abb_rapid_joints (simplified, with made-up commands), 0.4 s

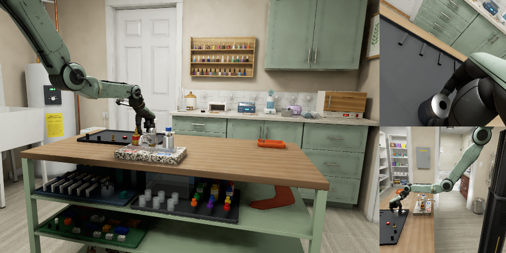R joints 3 25 61 2 -49 -4, 749 -12 872, 0 0 -100, 100 -1 0, 25, tips 20 25 148, 20 86 150, 8 52 84, -13 49 74. Torso joints 796. Base. Camera -340 -804 1143, 89 42 -17, 43 -90 2
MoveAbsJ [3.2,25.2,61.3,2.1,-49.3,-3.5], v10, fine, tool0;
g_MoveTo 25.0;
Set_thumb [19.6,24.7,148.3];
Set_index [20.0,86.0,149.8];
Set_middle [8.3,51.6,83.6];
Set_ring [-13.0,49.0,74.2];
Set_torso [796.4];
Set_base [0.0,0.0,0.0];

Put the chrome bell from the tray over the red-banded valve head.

MoveAbsJ [5.6,19.4,77.9,3.9,-60.2,-5.7], v200, fine, tool0;
g_MoveTo 10.1;
Set_thumb [21.5,44.2,144.3];
Set_index [22.5,67.3,145.7];
Set_middle [8.3,51.5,77.3];
Set_ring [-13.7,50.0,69.4];
Set_base [0.1,0.0,0.0];
